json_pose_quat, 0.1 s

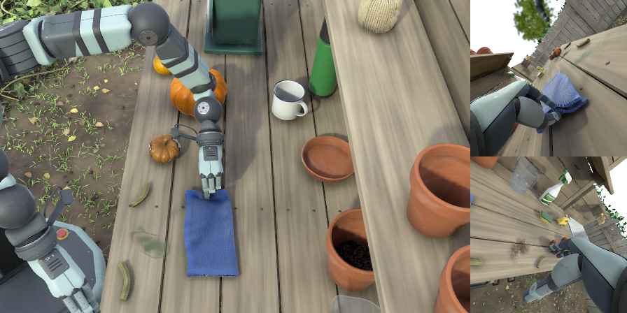R 580 2 1072, 0 0 -100, 100 0 0, 81, tips 13 -10 103, 18 89 104, 3 90 105, -11 90 102. L 497 389 906, 32 -25 -91, -71 58 -40, 3, tips 12 -27 104, 14 -49 106, 5 -37 57, -9 -35 51. Camera 1013 -95 1909, -43 47 -77, 71 71 5
{"right": {"position": [0.580, 0.002, 1.072], "rotation": [0.000, -0.707, -0.707, 0.001], "gripper": 0.081, "thumb": [0.013, -0.010, 0.103], "index": [0.018, 0.089, 0.104], "middle": [0.003, 0.090, 0.105], "ring": [-0.011, 0.090, 0.102]}, "left": {"position": [0.497, 0.389, 0.906], "rotation": [0.092, -0.419, 0.884, -0.185], "gripper": 0.003, "thumb": [0.012, -0.027, 0.104], "index": [0.014, -0.049, 0.106], "middle": [0.005, -0.037, 0.057], "ring": [-0.009, -0.035, 0.051]}}

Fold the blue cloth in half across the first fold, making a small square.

{"left": {"rotation": [0.091, -0.419, 0.884, -0.184], "gripper": 0.020, "thumb": [0.013, -0.017, 0.104], "index": [0.012, -0.062, 0.105], "middle": [0.005, -0.036, 0.062], "ring": [-0.009, -0.034, 0.055]}}
